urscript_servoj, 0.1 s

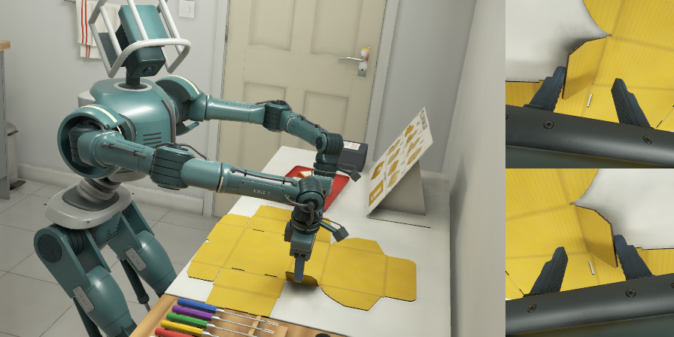R joints 99 25 -111 55 120 -77 16, 601 -177 861, -4 24 -97, 13 -96 -24, 61. L joints 86 30 -84 76 94 -81 54, 558 114 858, 3 -24 -97, 14 -96 25, 60. Torso joints 291. Base. Camera 930 -1521 1609, -31 88 -35, 93 36 9
servoj([1.7273, 0.4399, -1.9351, 0.9580, 2.1019, -1.3446, 0.2849]) # right
rq_move(114) # right
servoj([1.4985, 0.5215, -1.4740, 1.3265, 1.6439, -1.4148, 0.9379]) # left
rq_move(116) # left
set_torso([0.291])
set_base([0.000, 0.000, 0.0000])

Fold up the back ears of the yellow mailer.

servoj([1.7495, 0.4128, -1.9310, 0.9667, 2.1704, -1.3389, 0.3099]) # right
rq_move(115) # right
servoj([1.5063, 0.4717, -1.4409, 1.2988, 1.6651, -1.3966, 0.9571]) # left
rq_move(117) # left
set_base([0.000, 0.000, -0.0001])
